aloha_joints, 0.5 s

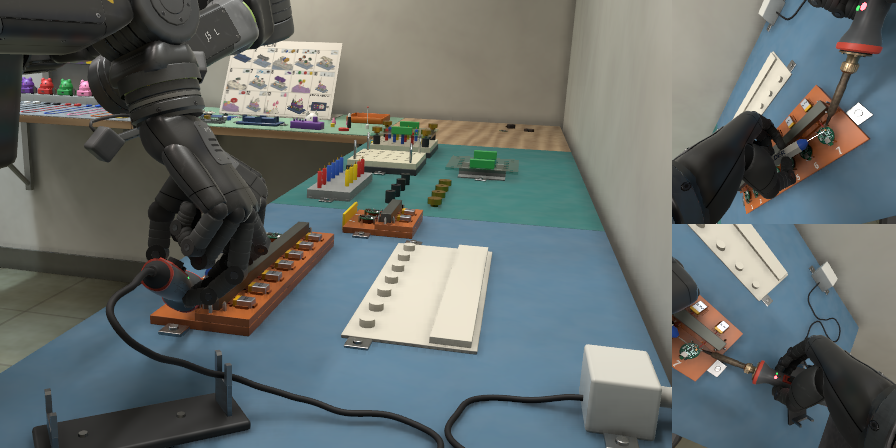R joints 106 44 -94 113 75 -88 63, 469 -174 861, -32 -16 -93, 94 4 -33, 18, tips 15 28 124, 24 60 126, 6 61 125, -10 43 56, -22 42 51. L joints 108 10 -105 111 67 -95 95, 432 18 821, -13 31 -94, -99 -2 13, 5, tips 17 -31 107, 18 -58 108, 7 -44 68, -10 -41 61, -21 -40 54. Torso joints 186. Base. Camera 726 -719 1066, -22 94 -25, 97 23 3
[1.890, 0.180, -1.832, 1.934, 1.176, -1.664, 1.665, 0.06, 0.017, -0.031, 0.107, 0.018, -0.058, 0.108, 0.007, -0.044, 0.068, -0.010, -0.041, 0.061, -0.021, -0.040, 0.054, 1.848, 0.765, -1.638, 1.973, 1.315, -1.539, 1.099, 0.19, 0.015, 0.028, 0.124, 0.024, 0.060, 0.126, 0.006, 0.061, 0.125, -0.010, 0.043, 0.056, -0.022, 0.042, 0.051, 0.186, 0.000, 0.000, 0.000]

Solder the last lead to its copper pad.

[1.901, 0.183, -1.819, 1.937, 1.186, -1.669, 1.651, 0.03, 0.017, -0.032, 0.106, 0.019, -0.055, 0.107, 0.007, -0.044, 0.068, -0.010, -0.041, 0.060, -0.021, -0.040, 0.054, 1.867, 0.760, -1.623, 1.974, 1.335, -1.562, 1.100, 0.03, 0.020, 0.053, 0.115, 0.022, 0.047, 0.121, 0.005, 0.049, 0.118, -0.010, 0.043, 0.056, -0.021, 0.041, 0.052, 0.186, 0.000, 0.000, 0.000]
